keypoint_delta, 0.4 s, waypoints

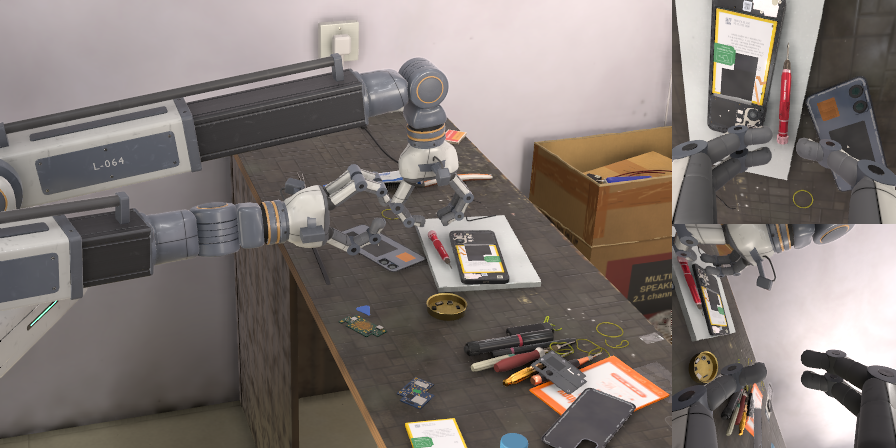R 75 703 1411, 96 0 27, 5 -98 -18, 32, tips 0 -25 129, 12 24 130, -12 24 131. L 161 831 1613, 11 99 1, -97 11 -21, 23, tips 0 20 129, 12 -19 130, -12 -19 130. Camera 875, 0 46 89, 100 -1 0

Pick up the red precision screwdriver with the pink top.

R500500500500496499500504501i500500499m500500500 L507519495495500499503499501t500500500i500499500m500499500
